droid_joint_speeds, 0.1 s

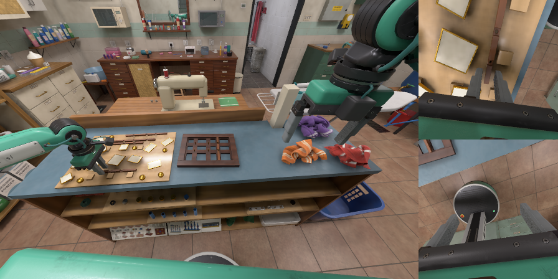R joints 120 54 -83 126 -56 104 -103, 385 -217 315, 0 0 -100, 0 -100 0, 110. L joints 108 85 -117 116 -93 81 -51, 447 477 33, 0 1 -100, -99 -13 0, 21. Torso joints 595. Base. Camera 136 6 530, 72 5 -69, 6 -100 0

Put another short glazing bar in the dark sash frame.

[0.00, 0.00, 0.00, 0.00, 0.00, 0.00, 0.00, 0.00, -0.03, -0.03, -0.01, -0.01, -0.01, -0.04, 0.02, 0.81, 0.000, 0.000, 0.000, 0.00]
